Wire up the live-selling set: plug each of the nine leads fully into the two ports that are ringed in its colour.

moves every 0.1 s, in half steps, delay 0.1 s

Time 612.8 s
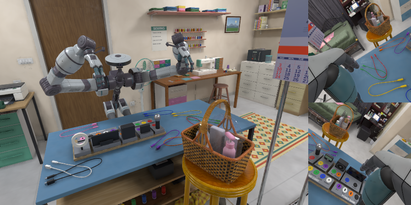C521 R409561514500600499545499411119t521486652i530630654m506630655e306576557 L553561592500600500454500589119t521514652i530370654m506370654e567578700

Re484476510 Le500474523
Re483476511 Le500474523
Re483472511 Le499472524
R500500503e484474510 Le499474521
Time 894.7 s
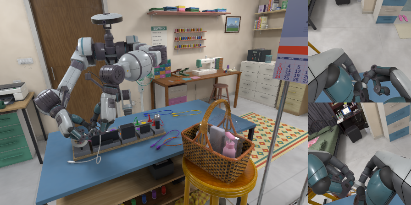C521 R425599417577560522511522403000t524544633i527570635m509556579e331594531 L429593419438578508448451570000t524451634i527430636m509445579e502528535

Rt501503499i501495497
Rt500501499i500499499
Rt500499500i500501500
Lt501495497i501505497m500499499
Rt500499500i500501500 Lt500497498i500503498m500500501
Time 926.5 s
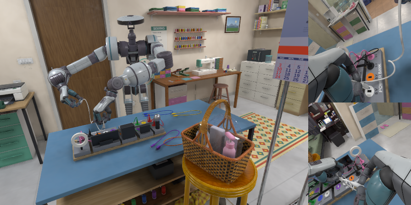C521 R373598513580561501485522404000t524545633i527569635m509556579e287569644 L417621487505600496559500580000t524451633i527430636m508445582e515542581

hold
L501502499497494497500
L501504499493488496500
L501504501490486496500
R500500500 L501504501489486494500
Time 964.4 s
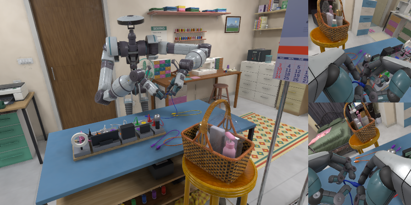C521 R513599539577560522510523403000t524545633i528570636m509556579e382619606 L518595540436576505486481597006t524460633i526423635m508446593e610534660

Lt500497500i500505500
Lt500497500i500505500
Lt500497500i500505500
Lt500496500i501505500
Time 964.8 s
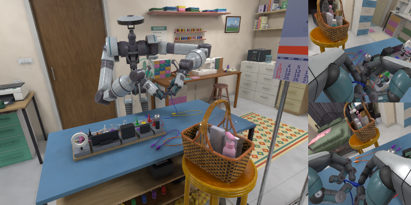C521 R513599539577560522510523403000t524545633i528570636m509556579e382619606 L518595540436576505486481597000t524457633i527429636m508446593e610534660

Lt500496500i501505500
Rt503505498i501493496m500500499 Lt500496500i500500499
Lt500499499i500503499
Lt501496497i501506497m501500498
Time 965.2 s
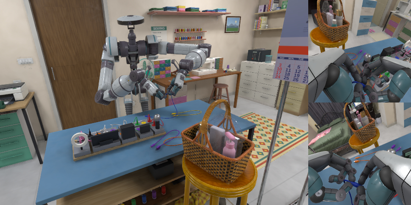C521 R513599539577560522510523403000t524545633i528570636m509556579e382619606 L518595540436576505486481597000t524454634i528432636m508446593e610534660

Lt501494496i502508496m501501496
Li502508496
Lm500500496
Lm500500496
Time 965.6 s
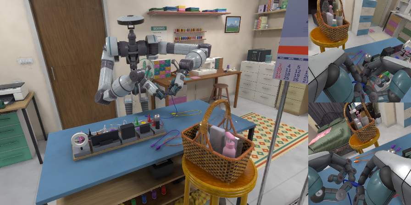C521 R513599539577560522510523403000t525545634i528569635m509556578e382619606 L518595540436576505486481597000t524453633i528432636m509446590e610534660

Lm500500496
Lm500500496
Lm500500496
hold
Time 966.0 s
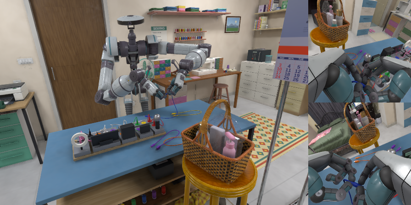C521 R513599539577560522510523403000t526545634i528569635m509556578e382619606 L518595540436576505486481597000t524453633i528432636m509446585e610534660

Lm500500496
hold
hold
Lm500498499
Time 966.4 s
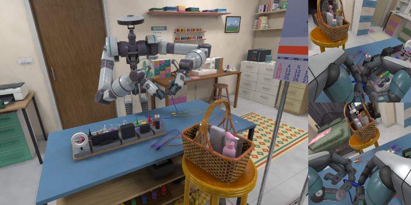C521 R513599539577560522510523403000t526545634i528569635m509556578e382619606 L518595540436576505486481597000t524453633i528432636m509446580e610534660

hold
Rt500505498i500495497
Rt500502499i500498499
Rt500499500i500501500
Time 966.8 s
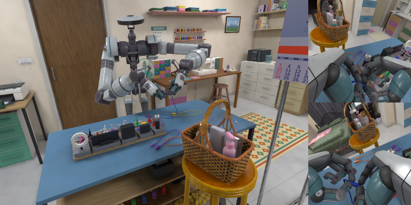C521 R513599539577560522510523403000t526545634i527569635m509556578e382619606 L518595540436576505486481597000t524453633i528432636m509444579e610534660

hold
Ri500502500
Rt500499500
Rt501497500i500503500
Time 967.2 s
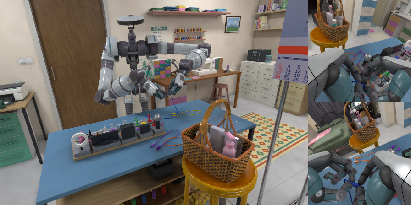C521 R513599539577560522510523403000t525543634i527570635m509556578e382619606 L518595540436576505486481597000t524453633i528432636m509444579e610534660

Rt500492500i499507500m500499504
Rt500491500i499507500m500500507
Rt499495500m500500507
Rt499500500m500500508
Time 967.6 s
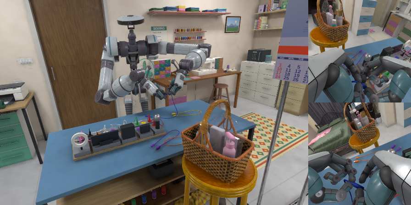C521 R513599539577560522510523403009t525537634i527577635m509555582e382619606 L518595540436576505486481597000t524454633i528433636m509444579e610534660

Rt499503500m500500507
Rm500499506
hold
R497500500
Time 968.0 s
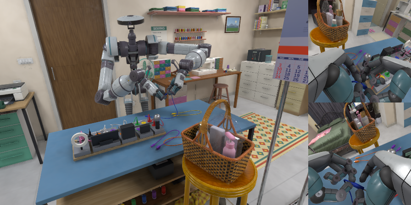C521 R513599539577560522510523403009t524537634i526579636m509555591e382619606 L518595540436576505486481597000t524454633i528433636m509444579e609534660

R484498499
R466500497499500501500
R443512506499500504500
R429530520497502511500
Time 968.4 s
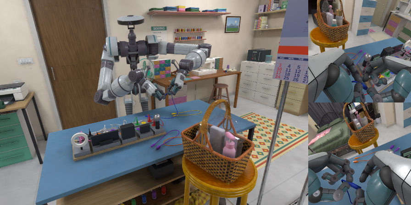C521 R510599539576561522510522403008t524538634i526579636m509554592e380619606 L518595540436576505486481597000t524454633i528433636m509444579e610534660

R429546534493508530500
R441554542489512548500
R450556547487514561500
R455560548489516565500e503476469
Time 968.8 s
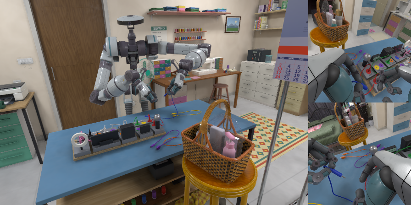C521 R496607544565574515501519402008t524538634i526579636m509554592e369619609 L517595540436576505486481597000t524454633i528433636m509444579e609534660

R455562548490516566500
R453562547491516565500 L500500500
R455566545494514565500
R457570542496514561500e533486473
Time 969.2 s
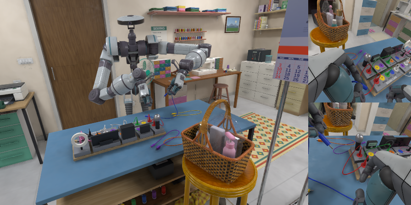C521 R485621553529596503484508402008t524538634i526579636m509554592e371616604 L518595540436576505486481597000t524454633i528433636m509444579e610534660

R465574535497508542500e509496492
R470574527500504520500e484508513
R480560514
R492540506
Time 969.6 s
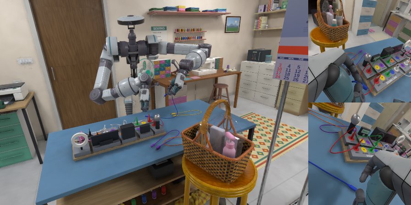C521 R476635560501600499476500403008t524538634i526579636m509554592e372616603 L518595540436576506486481597000t524454633i528433636m509444579e610534660

R500520500
hold
hold
hold
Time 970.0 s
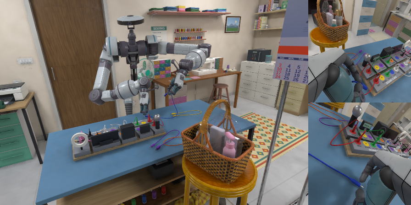C521 R475641561500600500476500403008t524538634i526579636m509554592e371617606 L518595540436576505486481597000t524454633i528433636m509444579e610534660

hold
hold
hold
Re493480479
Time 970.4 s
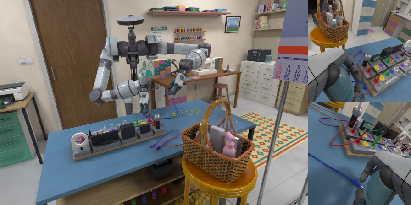C521 R475641561500600500476500403008t524538634i526579636m509554592e371617605 L518595540436576505486481597000t524454633i528433636m509444579e610534660

Re486462460
Re483452449
Re486452452 Le500494500
Re487450453
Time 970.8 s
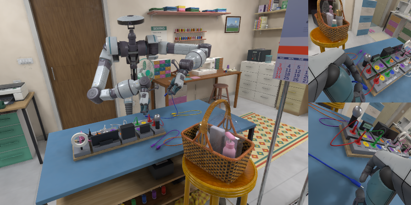C521 R475641561500600499476499403008t524538634i526579636m509554592e369611599 L518595540436576505486481597000t524454633i528433636m509444579e610534660

Re490446453
Re493454462
R499500501
hold
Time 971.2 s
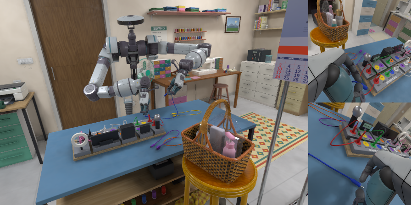C521 R475641561500600499476499403008t524538634i526579636m509554592e366601590 L518595540436576506486481597000t524454633i528433636m509444579e610533660

hold
hold
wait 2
R500502497
R500502494500504500500
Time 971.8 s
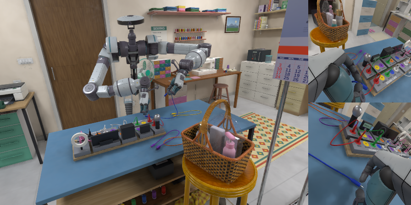C521 R475641561500600500476500403008t524538634i526579636m509554592e366600590 L518595540436576505486481597000t524454633i528433636m509444579e610533660

R499504490500506500500
R499506490501506501500
R499506490500506503500
R499506490499506501500
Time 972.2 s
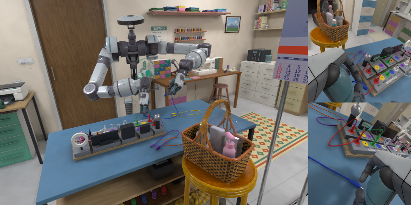C521 R475642559500600500473500404008t524538634i526579636m509554592e367601590 L518595540436576505486481597000t524454633i528433636m509444579e610533660

R500506492500504500500
R499508493500504500500
R500510494
R500512497
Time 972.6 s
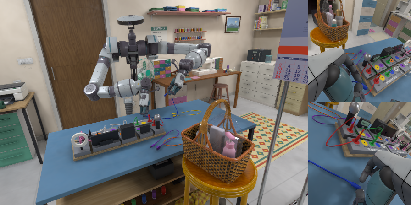C521 R475643558500600500470500405008t524538634i526579636m509554592e368601590 L518595540436576505486481597000t524454633i528433636m509444579e610533660

R501512499
R500510500
R500510500e499498499
R500512500
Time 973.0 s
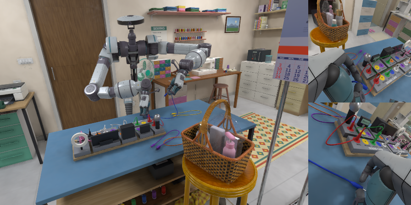C521 R475645557500600500469500405008t524538634i526579636m509554592e368602591 L518595540436576505486481597000t524454633i528433636m509444579e610533660

R499512499
R500512500
R500498500
Ri499501501
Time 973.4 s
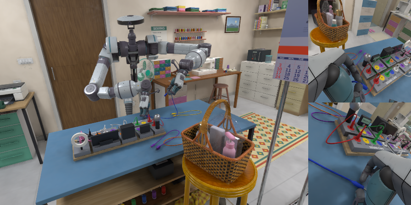C521 R475646557500600499469499405008t524538633i527578634m509554592e368602591 L518595541436576505486481597000t524454633i528433636m509444579e610533660

Ri499501501
hold
hold
hold
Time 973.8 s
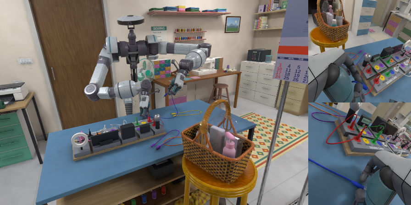C521 R475646557500600500469500405008t524538634i526579635m509554592e368602591 L518595540436576505486481597000t524454633i528433636m509444579e610533660

Rt500503500i500497500
Rt500505500i501495500
Ri501495500
Rt500504500i501495500
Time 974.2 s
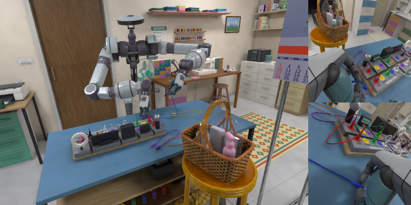C521 R475646557500600500469500405003t524541634i527575635m509554592e368602591 L518595540436576505486481597000t524454633i528433636m509444579e610533660

Ri500495500
Rt500503500i500495500
Rt500504500i500495500
R500502500t500500499i500499499
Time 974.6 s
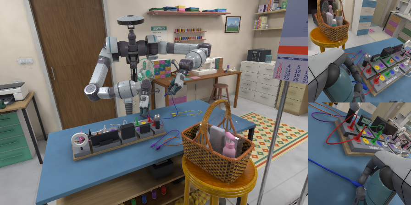C521 R475646557500600500469500405000t524544634i527570636m509554592e368602591 L518595540436576505486481597000t524454633i528433636m509444579e610533660

Rt501502498i501498498m500500497
R499504501m500499496
Rt501504498i501496499
R500502500t500504499m500500496
